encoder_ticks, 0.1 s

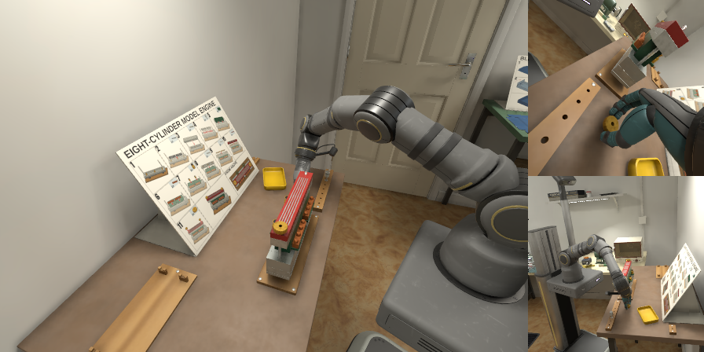R joints -6 61 -37 71 61 89 -146, 505 -46 14, 0 0 -100, -24 97 0, 31, tips 12 17 104, 20 60 105, 6 61 105. Torso joints 534. Base. Camera 151 532 521, 55 -63 -54, -76 -65 -1
1983,2746,1622,2860,2740,3066,382,31,12,17,104,20,60,105,6,61,105,534,0,0,2048

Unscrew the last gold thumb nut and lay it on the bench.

1983,2746,1622,2860,2741,3066,382,40,13,13,104,20,65,105,5,65,105,534,0,0,2048
